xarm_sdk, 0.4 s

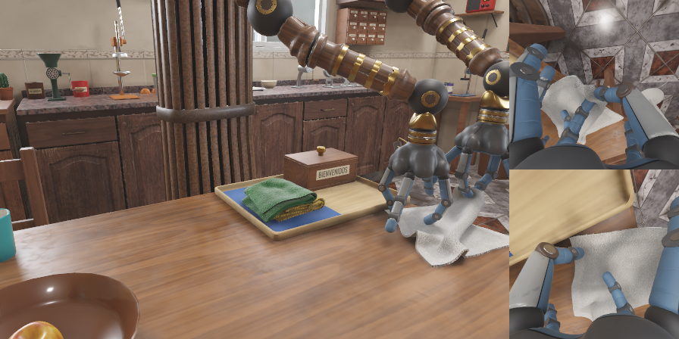R 686 64 21, 1 0 -100, 99 15 1, 58, tips 0 -39 179, 146 0 158, 0 39 179, -146 0 158. L 763 214 60, -4 -12 -99, 30 95 -13, 4, tips 0 13 176, 116 0 177, -1 -11 174, -116 0 177. Base. Camera 1039 -749 389, -72 62 -30, 65 76 0
right.set_servo_cartesian([685.7, 64.2, 20.8, 179.5, 0.3, 98.8])
right.set_gripper_position(252)
right.move_thumb(0.0, -38.9, 178.8)
right.move_index(145.8, 0.3, 157.5)
right.move_middle(0.0, 38.7, 179.1)
right.move_ring(-145.6, 0.0, 158.0)
left.set_servo_cartesian([762.6, 213.6, 59.7, -172.8, 0.1, 162.5])
left.set_gripper_position(17)
left.move_thumb(0.0, 12.8, 175.7)
left.move_index(115.9, 0.2, 176.7)
left.move_middle(-0.5, -10.7, 174.3)
left.move_ring(-116.0, 0.2, 176.7)
base.move(0.0, 0.0, 0.0)

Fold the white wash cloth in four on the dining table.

right.set_servo_cartesian([685.2, 64.2, 17.9, 179.5, 0.3, 98.8])
right.set_gripper_position(171)
right.move_thumb(0.0, -30.6, 176.5)
right.move_index(138.8, 0.3, 163.5)
right.move_middle(0.0, 26.3, 174.8)
right.move_ring(-136.6, 0.0, 165.0)
left.set_servo_cartesian([762.8, 213.5, 59.7, -172.8, 0.1, 162.5])
left.set_gripper_position(0)
left.move_thumb(0.0, 7.8, 172.2)
left.move_index(116.4, 0.2, 176.2)
left.move_middle(0.4, -2.2, 169.1)
left.move_ring(-116.5, 0.2, 176.3)
base.move(-0.1, 0.2, 0.0)
